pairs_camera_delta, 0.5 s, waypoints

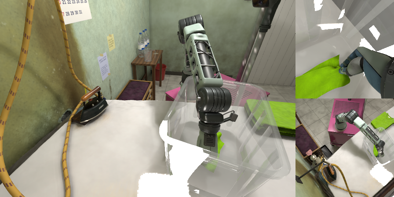R 212 209 527, 7 67 74, -17 74 -65, 0, tips 11 30 105, 14 42 105, 3 42 105, -11 38 102, -23 40 92. Camera 1327, -3 -82 -57

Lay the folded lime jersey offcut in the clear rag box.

position x=+5 y=+2 z=-1 rotation rx=+1.8 ry=-0.5 rz=-1.2 thumb thumb_x=+4 thumb_y=+19 thumb_z=-7 index index_x=+2 index_y=-11 index_z=-5 middle middle_x=+1 middle_y=-4 middle_z=-2 ring ring_x=+0 ring_y=+0 ring_z=+1 little little_x=+0 little_y=+0 little_z=+0
